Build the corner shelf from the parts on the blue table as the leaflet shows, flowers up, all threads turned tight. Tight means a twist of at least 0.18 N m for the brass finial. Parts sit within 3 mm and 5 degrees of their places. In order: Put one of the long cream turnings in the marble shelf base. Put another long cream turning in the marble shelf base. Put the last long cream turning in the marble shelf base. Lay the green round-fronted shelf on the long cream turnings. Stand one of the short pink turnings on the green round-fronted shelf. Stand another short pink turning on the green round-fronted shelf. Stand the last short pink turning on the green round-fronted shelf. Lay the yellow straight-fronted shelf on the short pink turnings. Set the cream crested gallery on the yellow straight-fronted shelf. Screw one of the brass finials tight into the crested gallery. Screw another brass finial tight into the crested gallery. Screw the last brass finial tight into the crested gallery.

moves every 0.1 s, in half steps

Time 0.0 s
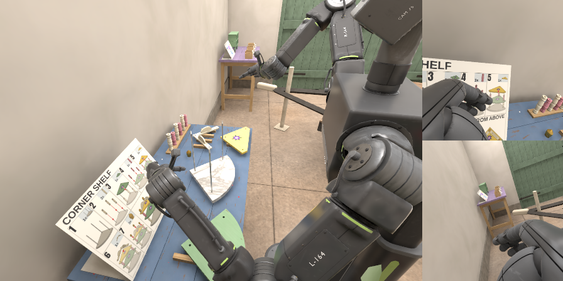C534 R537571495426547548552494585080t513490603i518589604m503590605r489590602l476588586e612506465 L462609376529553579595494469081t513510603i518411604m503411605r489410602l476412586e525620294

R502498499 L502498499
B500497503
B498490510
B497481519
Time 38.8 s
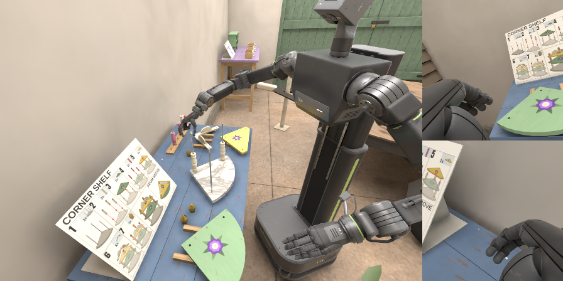C534 R464640478499587450400499500041t512512604i520566605m505566605r492534555l482533549e544595548 L556639330456587523587535535081t513510603i518411604m503410605r489410602l476412586e665613353

R474500633498544501500
R476500632498542501500
R476500632498544501500
R476500632498544501500
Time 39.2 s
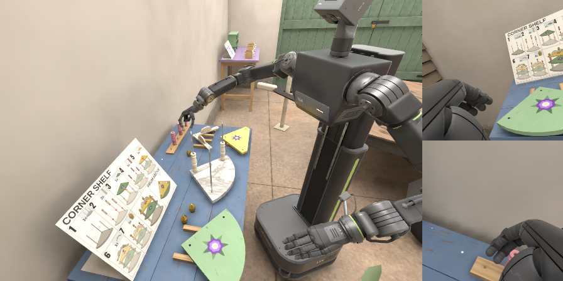C534 R459640500486586451403499525041t512512604i520566605m505566605r492534555l482533549e550591556 L556639330456587523587535535081t513510603i518411604m503410605r489410602l476412586e665613353

R474500633498544501500
R474500633500544500500
R474502633500544500500
R474504631500544500500
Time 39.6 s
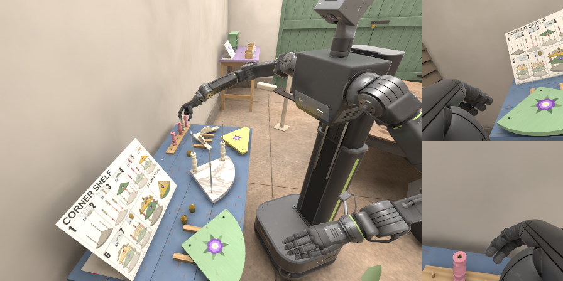C534 R454641523474586455413500549041t512512604i520566605m505566605r492534555l482533549e554587560 L556639330456587523587535535081t513510603i518411604m503410605r489410602l476412586e665613353

R476508630499544503500e505490507
R475512629499544503500
R477522623498544501500
R480530612500540500500
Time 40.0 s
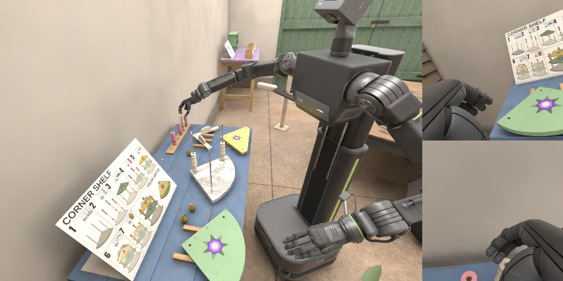C534 R450644545463585462428500569041t512512604i520566605m505566605r492534555l482533549e554586561 L556639330456587523587535535081t513510603i518411604m503410605r489410602l476412586e665613353

R483530587500532500500
R489526562500524500500
R494516534
hold
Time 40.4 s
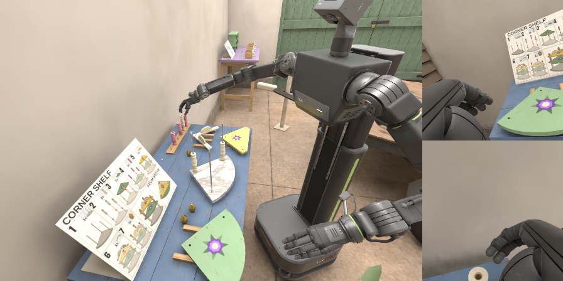C534 R447648555459585466437501578041t512512604i520566605m505566605r492534555l482533549e553590559 L555639330456587523587535535081t513510603i518411604m503410605r489410602l476412586e665613353

R501500504
R503498501501502502500
hold
hold
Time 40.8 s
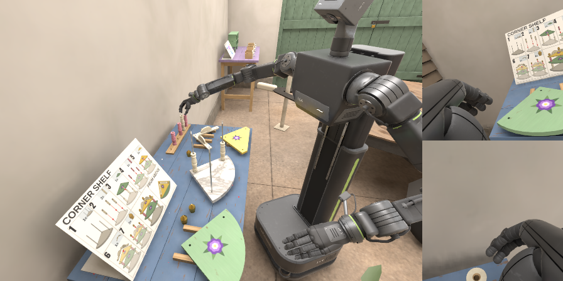C534 R447648556458585467438500579041t512512604i520566605m505566605r492534555l482533549e553590558 L556639330456587523587535535081t513510603i518411604m503410605r489410602l476412586e665613353

hold
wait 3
R503498497
hold
hold
